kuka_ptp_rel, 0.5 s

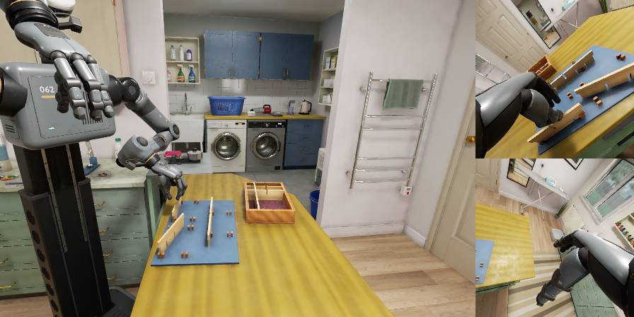R joints 60 73 -22 111 -107 96 -137, 516 -188 1318, 0 0 -100, 100 0 0, 96, tips 17 -13 122, 29 106 123, 6 107 125, -18 107 121. L joints 2 51 -63 137 -20 -99 99, 362 170 961, 9 6 -99, -86 -50 -11, 14, tips 16 -31 124, 25 -62 125, 6 -62 124, -13 -40 66. Torso joints 789. Base. Camera 960 -423 1363, -46 84 -30, 87 49 2

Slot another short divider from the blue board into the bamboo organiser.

L: PTP_REL {A1 -0.54, A2 -0.03, A3 -0.35, A4 -1.63, A5 -0.64, A6 1.64, A7 0.78}
